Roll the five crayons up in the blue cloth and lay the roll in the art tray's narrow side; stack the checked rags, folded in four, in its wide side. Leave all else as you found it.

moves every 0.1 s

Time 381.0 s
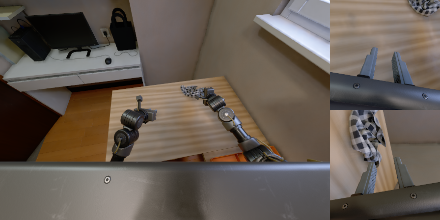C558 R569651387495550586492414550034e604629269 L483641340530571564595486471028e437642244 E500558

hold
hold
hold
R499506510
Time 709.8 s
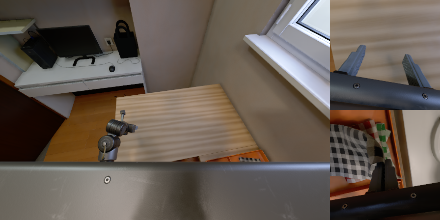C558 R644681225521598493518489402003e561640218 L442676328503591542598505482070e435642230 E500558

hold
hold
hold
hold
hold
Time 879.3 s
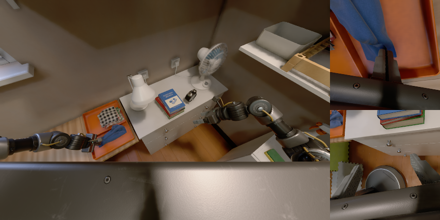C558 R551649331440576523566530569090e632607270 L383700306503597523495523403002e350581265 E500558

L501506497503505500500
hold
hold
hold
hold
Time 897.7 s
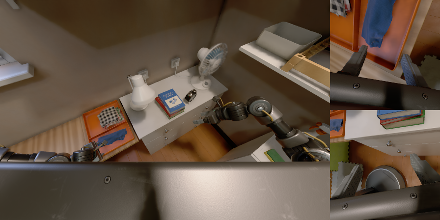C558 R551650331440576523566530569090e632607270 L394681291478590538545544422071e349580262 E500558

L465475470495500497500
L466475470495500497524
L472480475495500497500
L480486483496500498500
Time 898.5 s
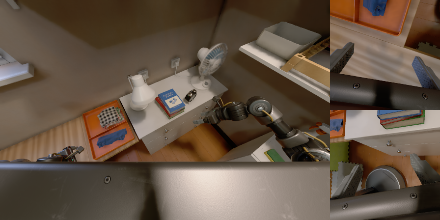C558 R551650331440576523566530569090e632607270 L378669278483594530547534419110e341558245 E500558

L500500500
hold
hold
hold
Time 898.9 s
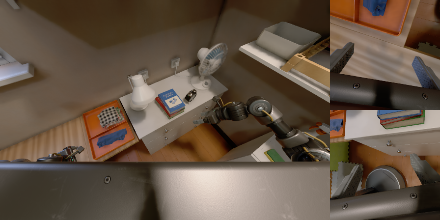C558 R551650331440576524566530569090e632607270 L378669278483594530547534419110e341558245 E500558

hold
hold
hold
hold
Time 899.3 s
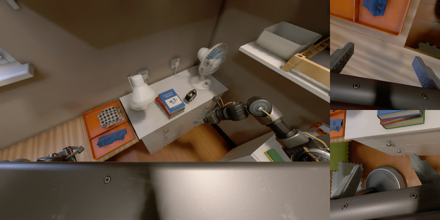C558 R551650331440576524566530569090e632607270 L378670278483594530547534419110e341558245 E500558

done
